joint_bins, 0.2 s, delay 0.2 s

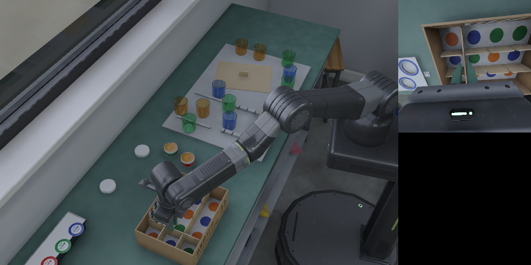R joints -49 77 25 0 77 58, 604 525 906, 0 1 -100, -17 -99 -1, 12. Torso joints 535. Base. Camera 310 1194 2066, 20 -66 -72, -96 -28 -1

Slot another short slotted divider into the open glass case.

132 112 160 128 112 107 27 128 128 128 128
